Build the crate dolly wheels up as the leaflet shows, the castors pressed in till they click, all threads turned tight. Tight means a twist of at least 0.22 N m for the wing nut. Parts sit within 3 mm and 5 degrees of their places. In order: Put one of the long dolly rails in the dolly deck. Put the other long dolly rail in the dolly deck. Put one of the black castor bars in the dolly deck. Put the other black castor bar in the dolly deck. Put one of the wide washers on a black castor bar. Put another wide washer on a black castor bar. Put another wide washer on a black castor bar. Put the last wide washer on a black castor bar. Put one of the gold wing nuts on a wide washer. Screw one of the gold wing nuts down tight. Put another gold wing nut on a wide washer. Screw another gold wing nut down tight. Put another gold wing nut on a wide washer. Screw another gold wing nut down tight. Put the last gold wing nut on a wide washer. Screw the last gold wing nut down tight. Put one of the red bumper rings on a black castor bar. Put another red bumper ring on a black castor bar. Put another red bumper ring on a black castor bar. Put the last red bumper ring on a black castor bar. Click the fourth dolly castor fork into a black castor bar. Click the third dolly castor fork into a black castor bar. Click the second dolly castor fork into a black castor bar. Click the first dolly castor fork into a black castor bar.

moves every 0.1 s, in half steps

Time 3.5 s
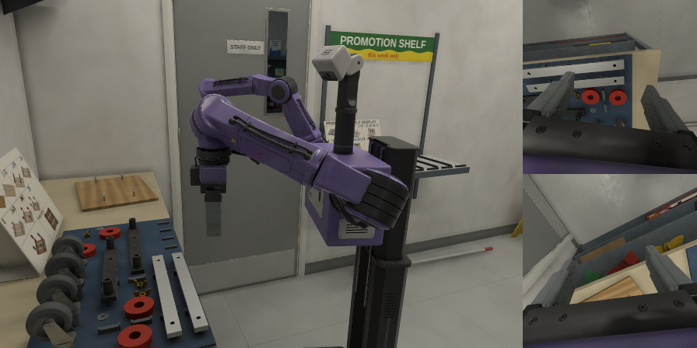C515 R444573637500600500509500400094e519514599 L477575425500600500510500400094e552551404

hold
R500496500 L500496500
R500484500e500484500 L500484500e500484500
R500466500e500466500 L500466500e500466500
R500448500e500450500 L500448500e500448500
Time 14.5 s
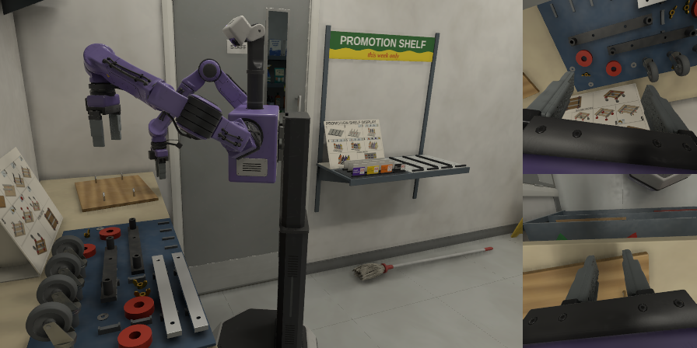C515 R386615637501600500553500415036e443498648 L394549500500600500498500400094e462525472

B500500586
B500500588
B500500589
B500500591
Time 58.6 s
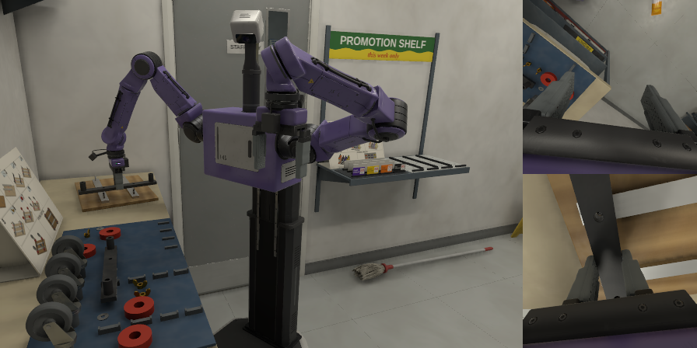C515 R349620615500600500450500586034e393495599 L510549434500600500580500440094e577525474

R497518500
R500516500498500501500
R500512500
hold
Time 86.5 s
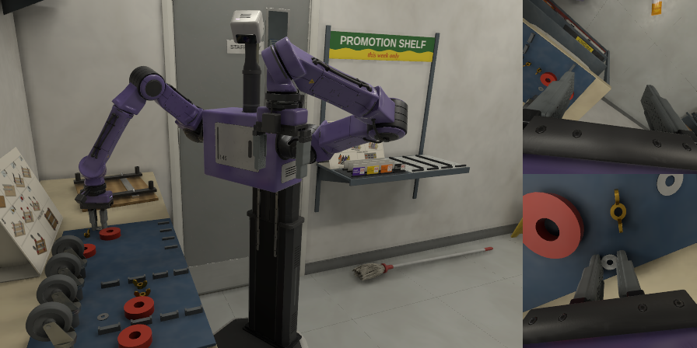C515 R360633541500600500400500491022e406509554 L510549434500600500580500440094e577525474

hold
hold
R500498500
R500486500500500500497
R498470501
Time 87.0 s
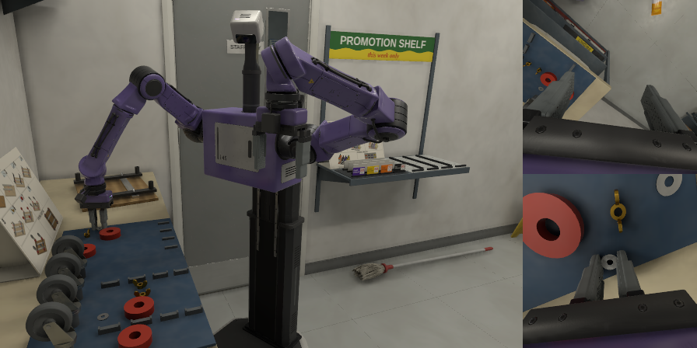C515 R360632541500600500400500490022e406509554 L510549434500600500580500440094e577525474

R496446508
R492426519500502500500
R486418543
R477420564500504500500
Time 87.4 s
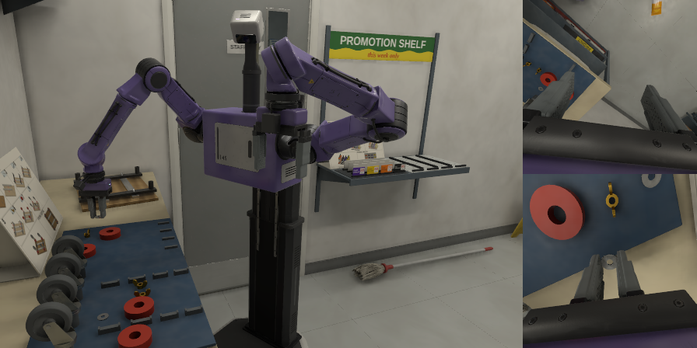C515 R359621545500600500400500491022e410502557 L510549434500600500580500440094e576525474

R467432593
R459446615500504500500
R453464633502506499500
R451478643502506499500
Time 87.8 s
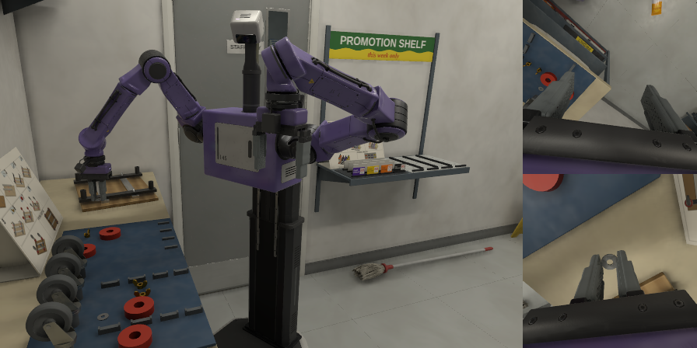C515 R352612563500600500400500494022e409496567 L510549434500600500580500440094e577525474

R449488647502506499500
R449496650500506500500
R449500650500506500500
R450502648
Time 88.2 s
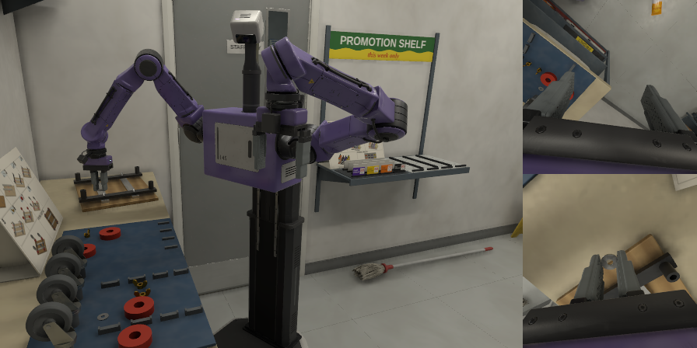C515 R344611586500600499400500497022e401494578 L510549434500600500580500440094e577525474

R454504637503504500500
R459506621503504500500
R465506597
R474510573
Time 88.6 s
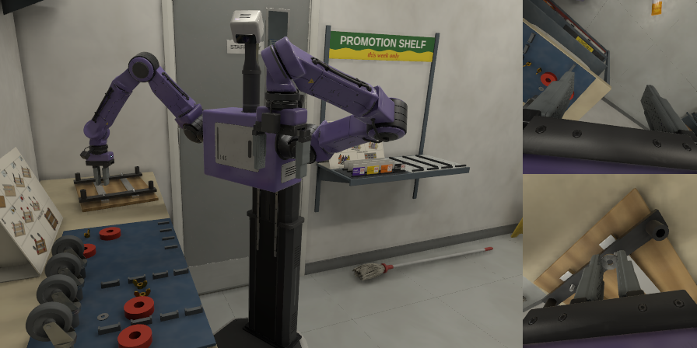C515 R338612603501600500400501499022e393496588 L510549434500600500580500440094e577525474

R484516544
R492520522
R498518510
hold
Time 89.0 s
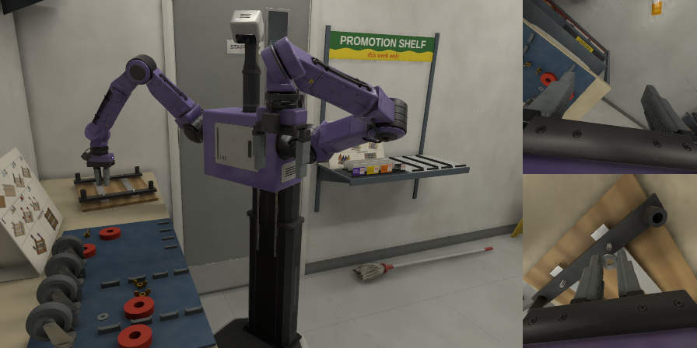C515 R336615609500600500400500499022e390498591 L510549434500600500580500440094e577525474

R500504500
hold
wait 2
R499508496
R501518492
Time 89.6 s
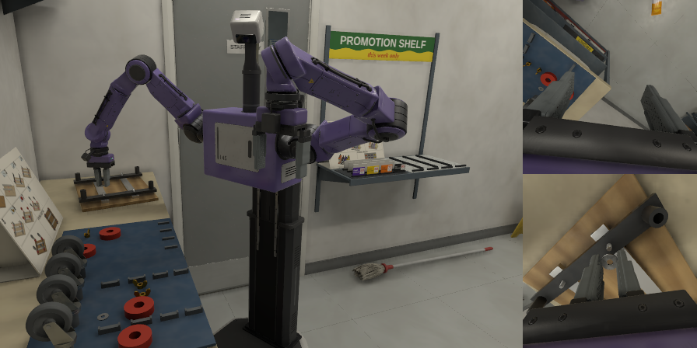C515 R336616609500600500400500499022e390498591 L510549434500600500580500440094e577525474

R500526490
R501530492
R501528494498500501500
R500522497
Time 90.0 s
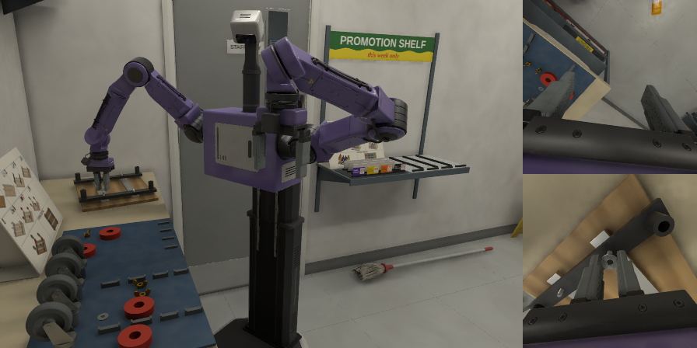C515 R336620607500600500400500499022e388501591 L510549434500600500580500440094e577525474

R500514500
hold
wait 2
R500500500
R500502500
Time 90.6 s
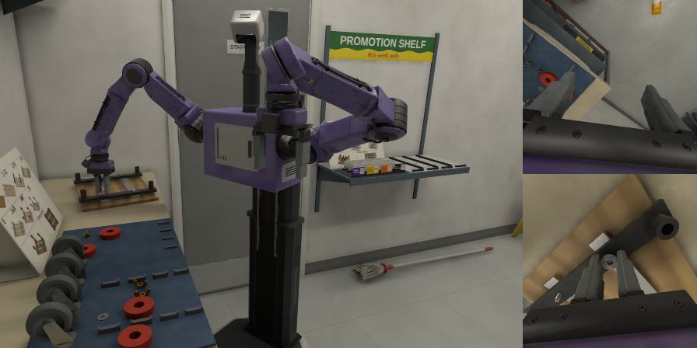C515 R336622607500600500400500499022e387501592 L510549434500600500580500440094e577525474

R500506500
R500508500
R500512500
R500514500
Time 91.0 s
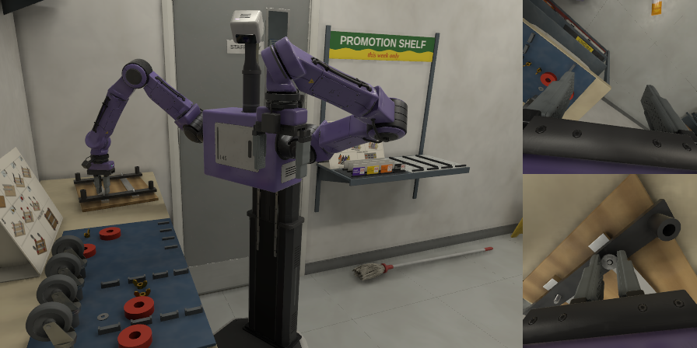C515 R336623607500600500400500499022e386502592 L510549434500600500580500440094e577525474

R500514500
R500512500
R500508500
R500506500
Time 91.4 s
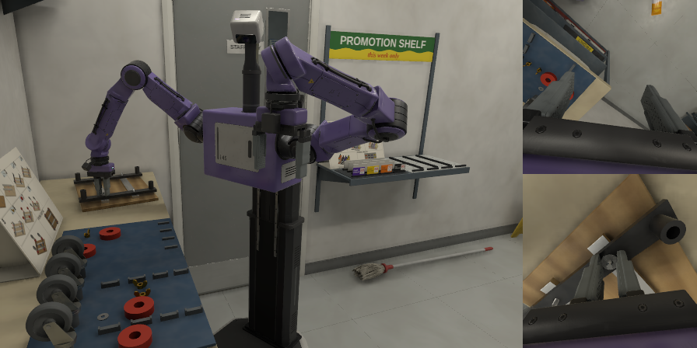C515 R336625607500600500400500499022e385503592 L510549434500600500580500440094e577525474

hold
hold
hold
R500500500502500499514
hold
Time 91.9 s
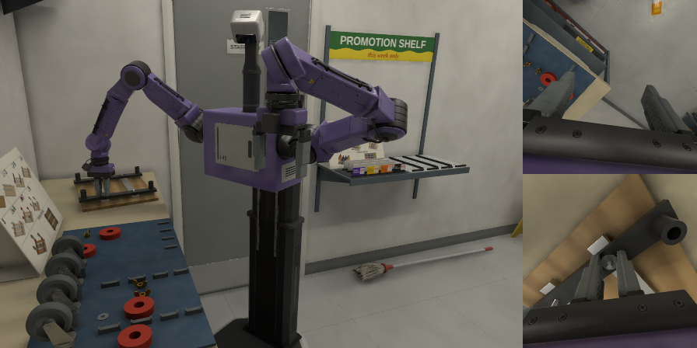C515 R336625607500600500400500499033e385503592 L510549434500600500580500440094e577525474

hold
hold
R500492500
R500476500
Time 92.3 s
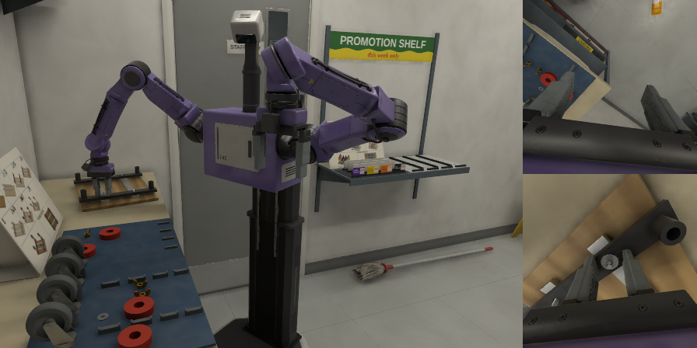C515 R336625607500600500400500499036e385504591 L510549434500600500580500440094e577525474

R501458492
R504446476
R506442447500502500500
R510446410
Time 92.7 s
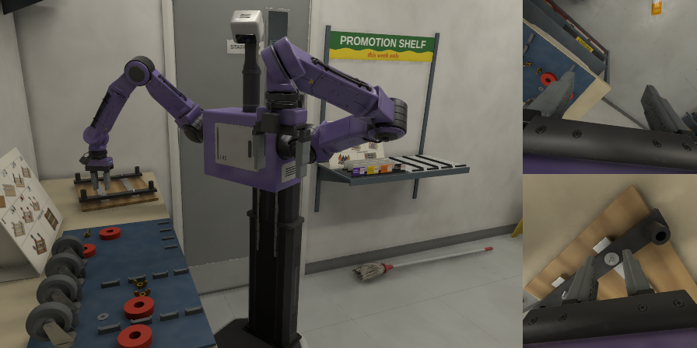C515 R336617602500600500400500500036e389499589 L510549434500600500580500440094e576525474

R510458376500504500503
R513470351500504500500
R514480339500504500500
R514488332499504498500
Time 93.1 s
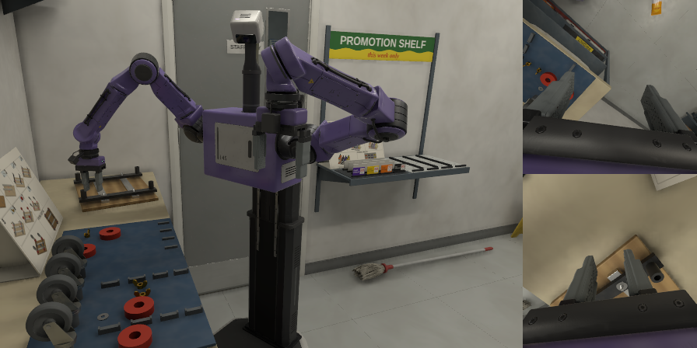C515 R338612579500600501400500502039e397497577 L510549434500600500580500440094e577525474

R515494331499504498500
R514498329499506498500
R515502328
R517506330498506501500
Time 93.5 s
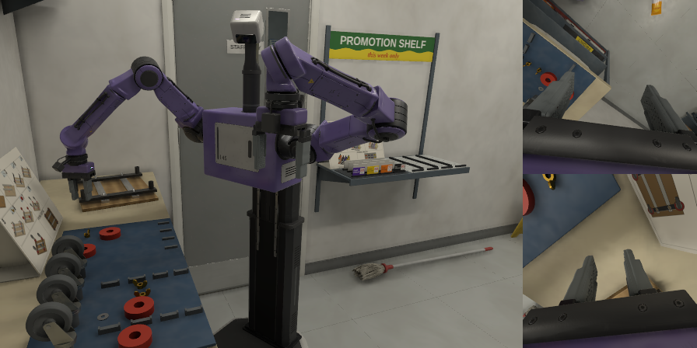C515 R340611553500600501400500505039e403501564 L510549434500600500580500440094e577525474

R516512333
R516516341497504500500
R512524359
R508532386
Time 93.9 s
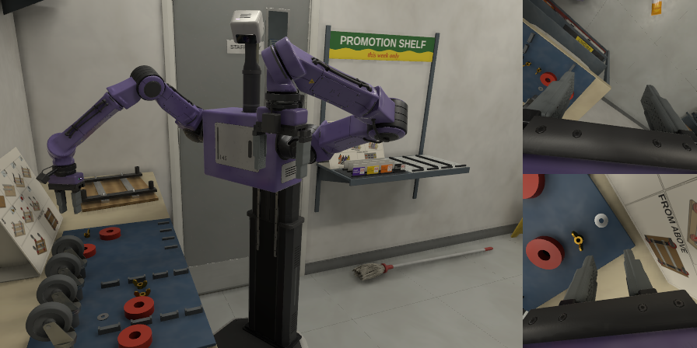C515 R343614528500600501400500507039e406509554 L510549434500600500580500440094e577525474

R506538421498502501500
R503540456
R502534480
hold
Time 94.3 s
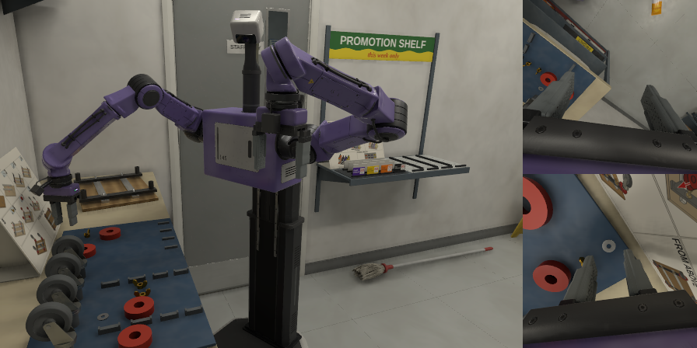C515 R344620520500600500400500508039e405515549 L510549434500600500580500440094e577525474

R499510498
hold
hold
hold
R501516502
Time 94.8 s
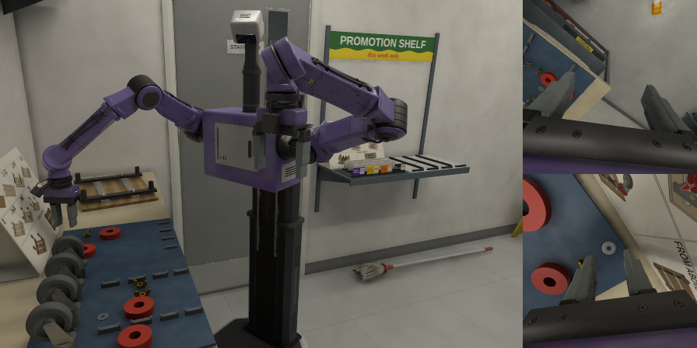C515 R343621520500600500400500507039e405516549 L510549434500600500580500440094e577525474

R504534502
R504552502
R501558502
R500552500
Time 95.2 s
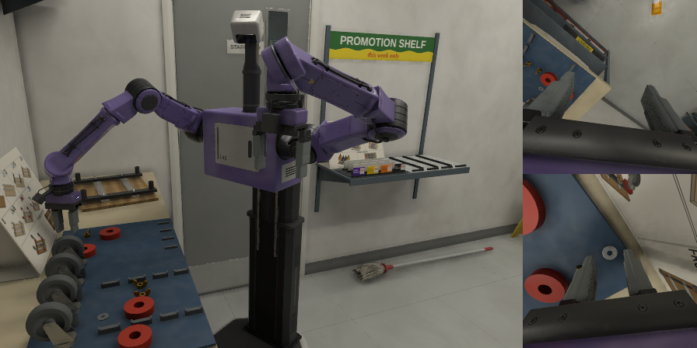C515 R344627520500600500400500507039e403519548 L510549434500600500580500440094e577525474

R500542500
R500528500
R500516500
hold
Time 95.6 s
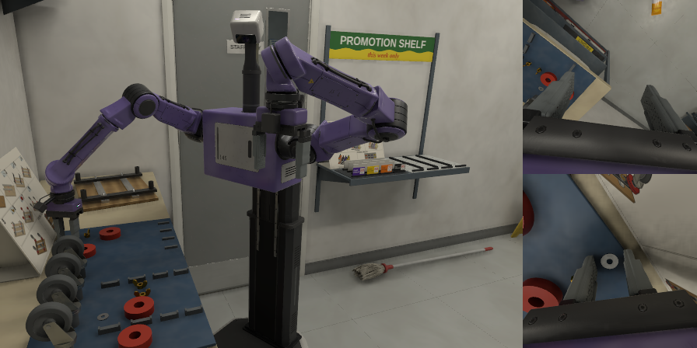C515 R344633520500600500400500507039e402523547 L510549434500600500580500440094e577525474

R500504500
hold
R500502500500500500481
hold
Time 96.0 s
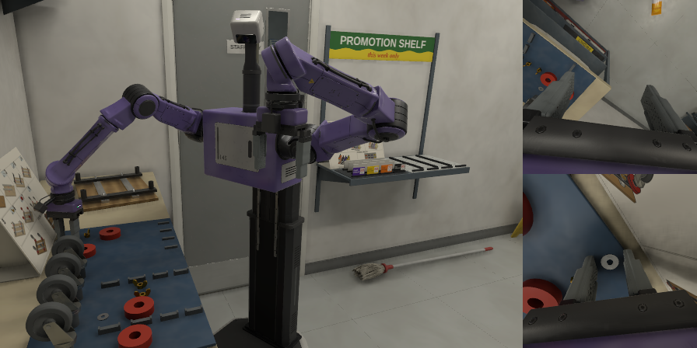C515 R344633520500600500400500507025e402523547 L510549434500600500580500440094e577525474

hold
hold
hold
hold
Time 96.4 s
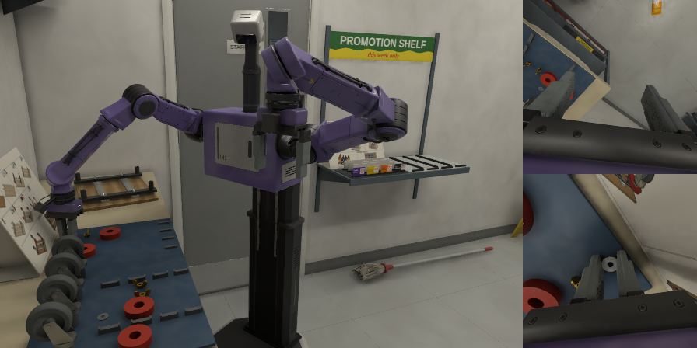C515 R344633520500600500400500507022e402523547 L510549434500600500580500440094e577525474

R498486501
R500466503
R498444517
R498430535e519448518
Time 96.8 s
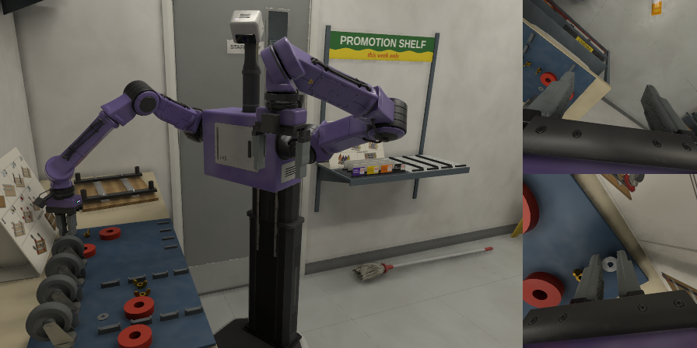C515 R344628521499600500400499507022e403520548 L510549434500600500580500440094e577525474

R495428571e517438530
R489432601
R487444631
R484454652502498499500
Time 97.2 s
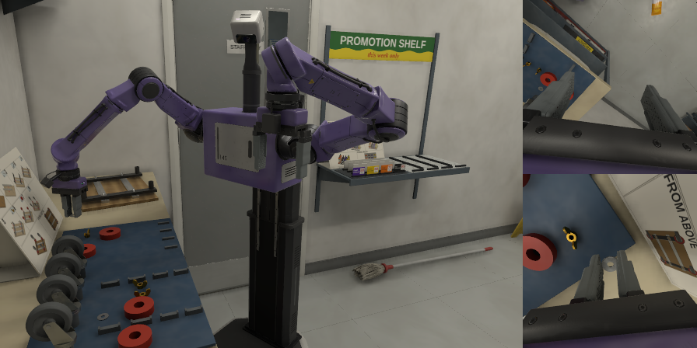C515 R342617537499600500400499507022e405510554 L510549434500600500580500440094e576525474

R484466662
R485472666502496499500
R485480669
R485484669
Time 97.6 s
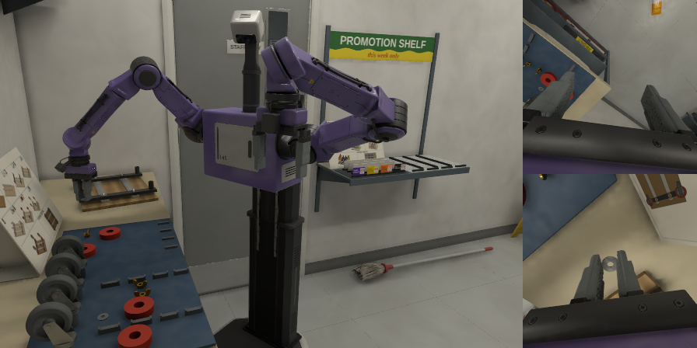C515 R339613563499600500400499506022e402501565 L510549434500600500580500440094e576525474

R486490671502498499500
R485492669
R483496670500496500500
R483498670
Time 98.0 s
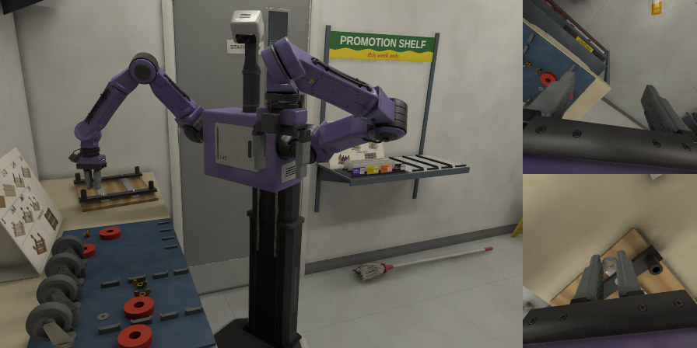C515 R337611590500600499400500504022e396497579 L510549434500600500580500440094e577525474

R485500672
R486500671502498499500
R485500672
R483500670503496500500
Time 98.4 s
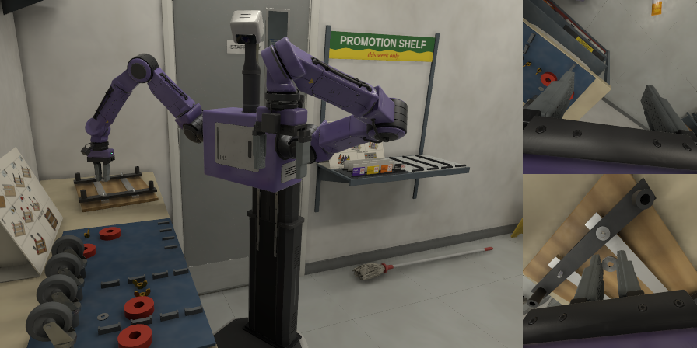C515 R334611617500600499400500503022e391497594 L510549434500600500580500440094e577525474

R483502670
R483502670
R483502670e470536584
R485502672500498500500e468544575
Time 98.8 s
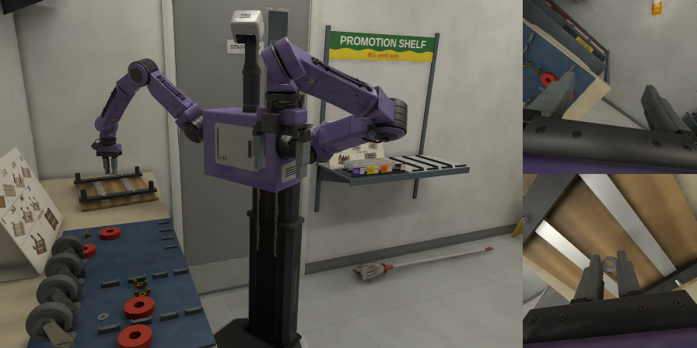C515 R331612643500600499400500502022e386501609 L510549434500600500580500440094e577525474

R483502670e462556564
R484502667501496502500e462564564
R484502659e464570560
R485504643e473568563
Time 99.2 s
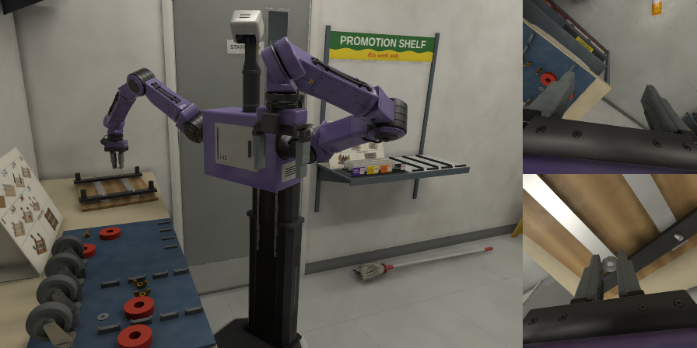C515 R329612667500600499400500500022e380510619 L510549434500600500580500440094e577525474

R489504617e481560556
R492506589e485552545
R493514555e487542526
R495518529e488532510
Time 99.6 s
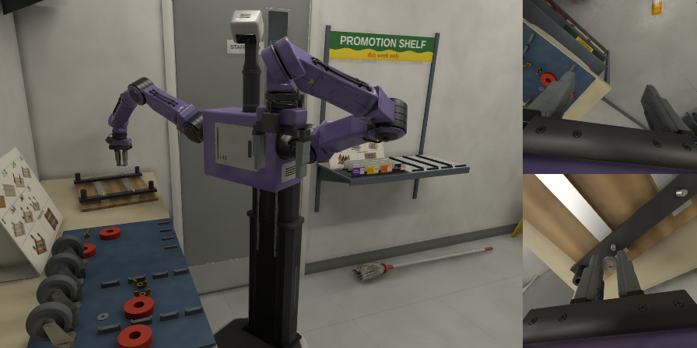C515 R328614683500600499400500500022e377519627 L510549434500600500580500440094e577525474

R498518510
hold
hold
R500500500
hold
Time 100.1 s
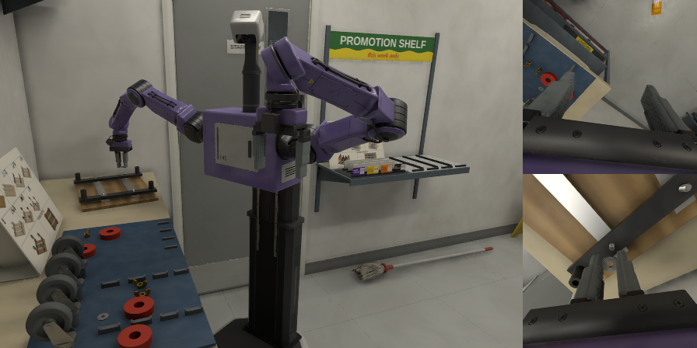C515 R328615684499600500400499500022e376522628 L510549434500600500580500440094e577525474

hold
R497506493
R493514488
R493524485
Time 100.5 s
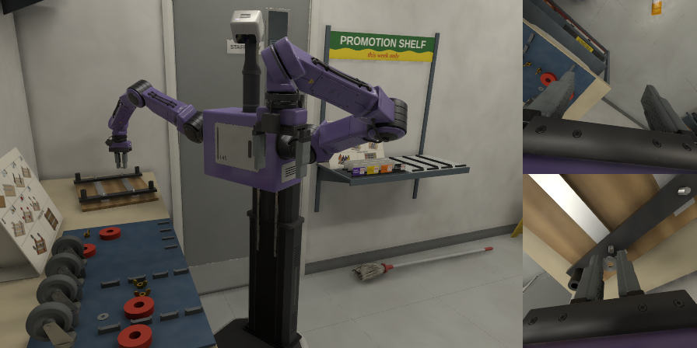C515 R327616683499600500400499500022e376522627 L510549434500600500580500440094e577525474

R494530487
R497530493
R499524496
R500516500
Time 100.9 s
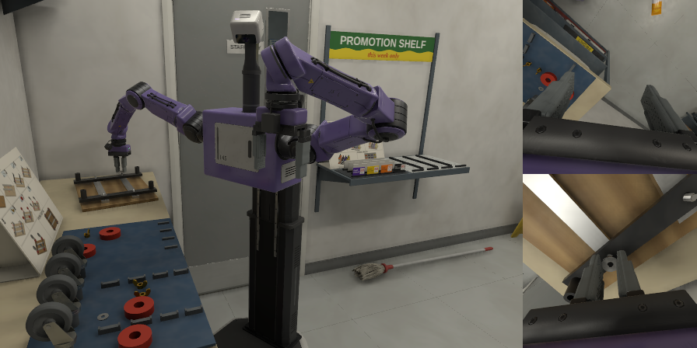C515 R326621682499600500400499500022e375524627 L510549434500600500580500440094e577525474

hold
hold
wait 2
R502502499
R502504499
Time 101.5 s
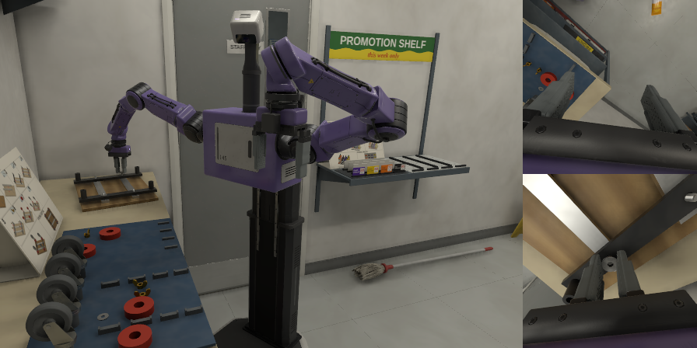C515 R326622682499600500400499500022e375525628 L510549434500600500580500440094e577525474

R502508499
R500510500502500499500
R500514500
R500514500
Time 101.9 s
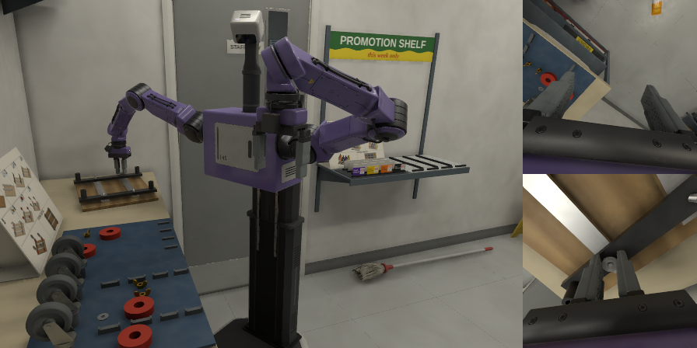C515 R326623682500600500400500500022e375525628 L510549434500600500580500440094e577525474

R500514500
hold
R500506500
hold
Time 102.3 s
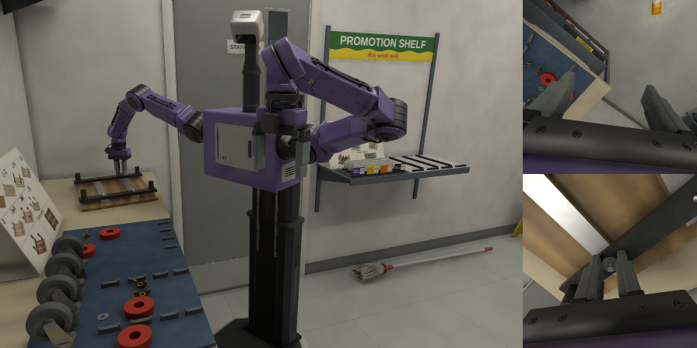C515 R326625682500600500400500500022e375526628 L510549434500600500580500440094e577525474

hold
hold
R500500500500500500514
hold
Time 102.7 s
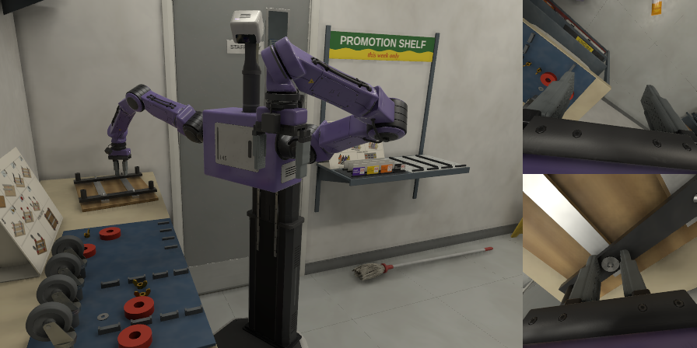C515 R326625682500600500400500500036e374527628 L510549434500600500580500440094e577525474

hold
hold
R500496500
R500484500
R500468497
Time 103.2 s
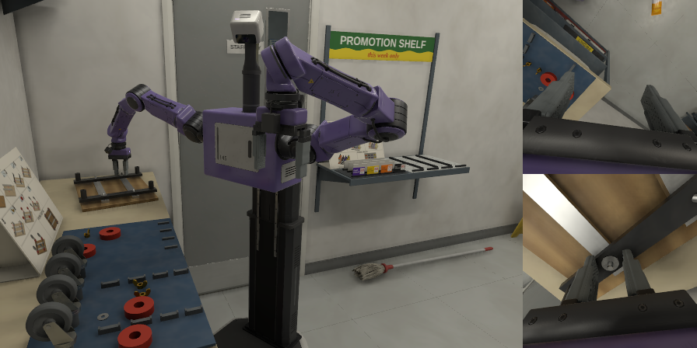C515 R326624682500600501400500500036e375526628 L510549434500600500580500440094e577525474

R501446489500490500500
R502432477500476500500
R504426453500460500500
R506432428499448498503
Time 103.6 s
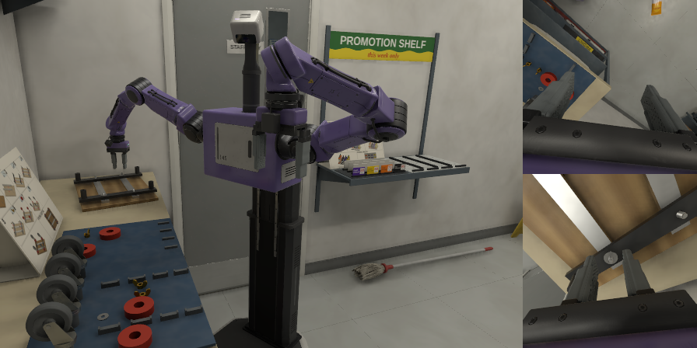C515 R327614677499600501401500486036e376519624 L510549434500600500580500440094e576525474

R509444403499436498500
R509456390499428498500
R509470384499422498500
R509480384499420498500
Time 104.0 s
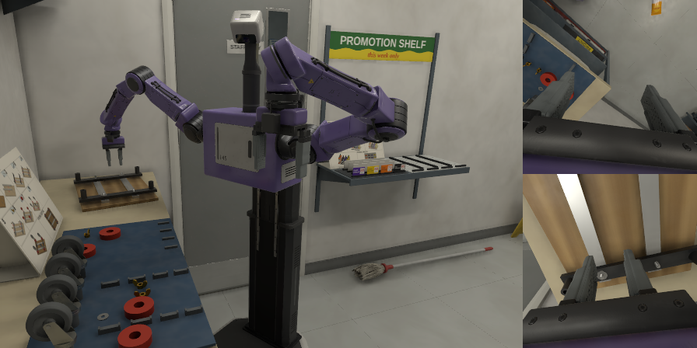C515 R328607661500600500413500450039e381508615 L510549434500600500580500440094e576525474

R510488389499418498500
R509492390499418498500
R510494392499420498500
R510498392499420498500
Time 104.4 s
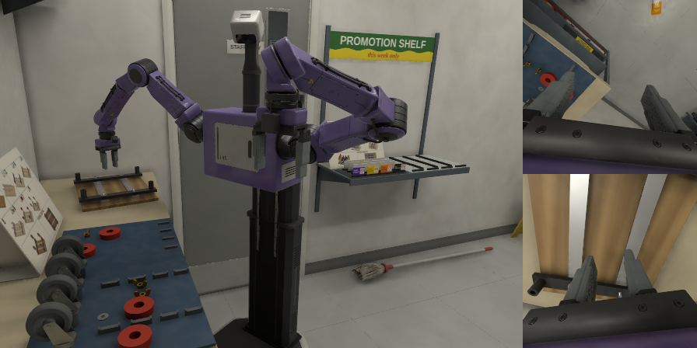C515 R329606643500600500444500417039e386501608 L510549434500600500580500440094e576525474

R509498393500420500500
R509500393500420500500
R509500390500418500500
R509500384499420498500
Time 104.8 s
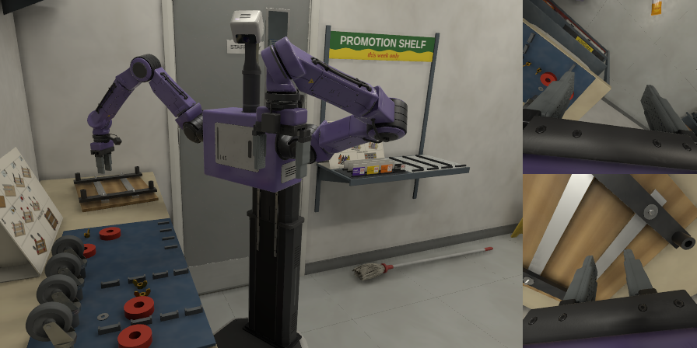C515 R331606626500600500485500401039e390497604 L510549434500600500580500440094e576525474

R510502379499420498500
R510502376499424498500
R510504382500432500500
R509504393500444500500
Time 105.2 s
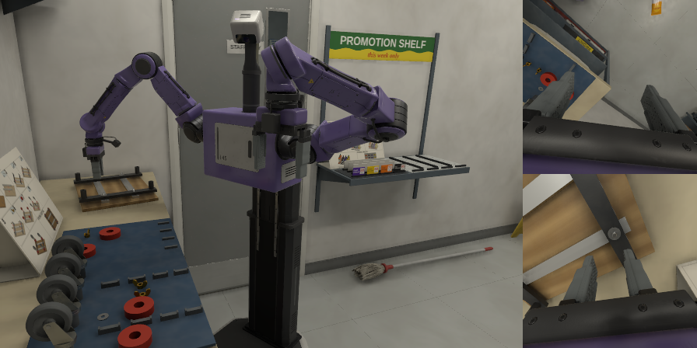C515 R332606607500600501526501403039e393495599 L510549434500600500580500440094e576525474

R507506417500460500500
R505506439497474500500
R504506466497486500500
hold
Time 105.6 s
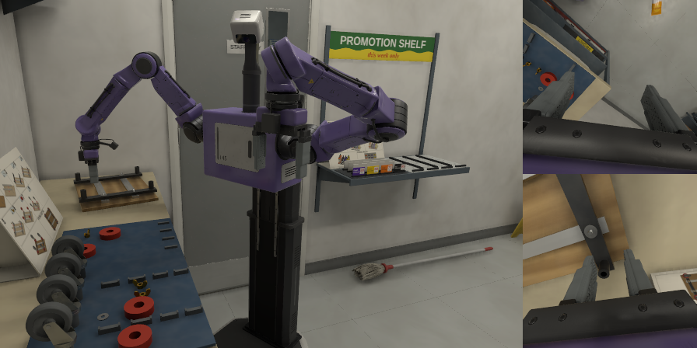C515 R333607597500600500540500408039e394494596 L510549434500600500580500440094e576525474

hold
hold
R502500499500500500500
hold
B500500503
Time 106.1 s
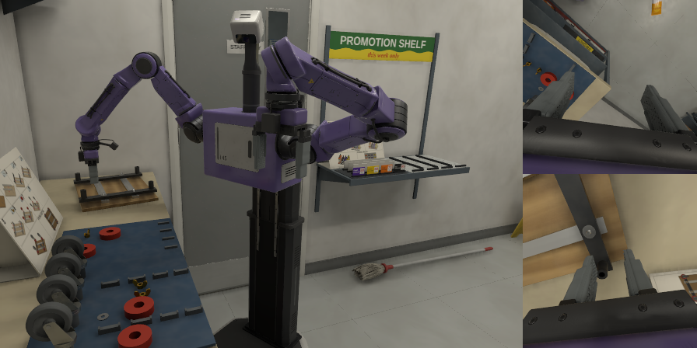C515 R333607597500600500540500409039e394494596 L510549434500600500580500440094e577525474

B500500512
B500500525
R500498497 L503500500 B500500539
B500500551
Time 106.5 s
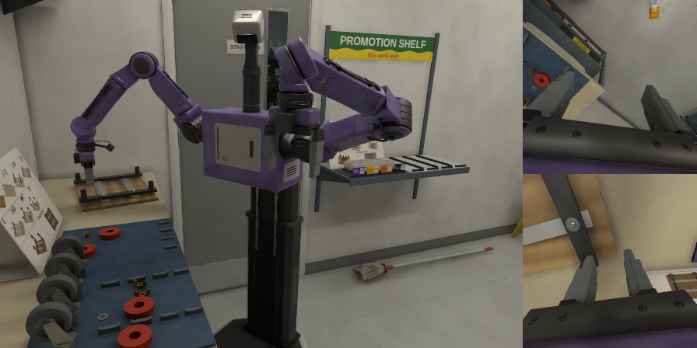C515 R332607587500600500546499411039e393494590 L519549435500600500584500445094e583525480

L506502498 B500500561
R500498497 L504500499 B500500569
L503500500 B500500574
R500500497500498500500 B500500578
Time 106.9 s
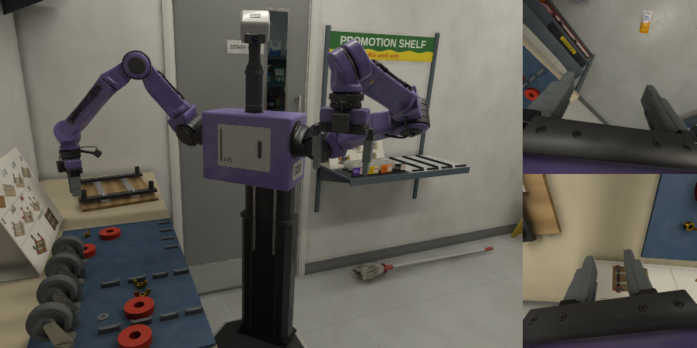C515 R334607554500600500562500422039e393494569 L547549442500600500593500462094e601525498

L501500502 B499500579
B499500578
B500500574
B500500568
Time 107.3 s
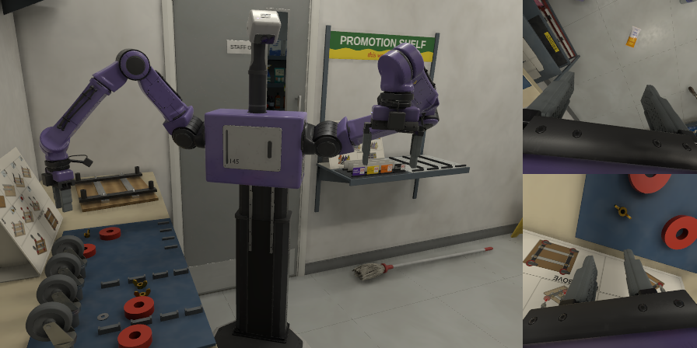C515 R344607518500600500579500438039e398494546 L577549456500600500599500484094e617525523

R498500501 B500500559
B499500549
R498500504 B499500538
L497498500 B499500525
